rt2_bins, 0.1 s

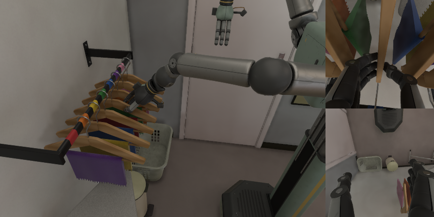R 475 -205 1390, 0 0 -100, 0 100 0, 126, tips 0 -75 145, 23 74 147, 0 74 147, -23 74 147. L 851 192 1201, 70 -5 -71, 2 100 -4, 6, tips 0 14 144, 23 -9 147, 0 -10 147, -23 -11 146. Base. Camera 591 865 1729, 13 -79 -60, -99 -16 0

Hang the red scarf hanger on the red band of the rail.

0 128 128 128 128 128 128 0 128 128 128 128 128 128 128 128 128 128 128 128 127 128 131 128 128 128 255 128 128 128 128 128 128 128 128 128 128 128 128 128 128 128
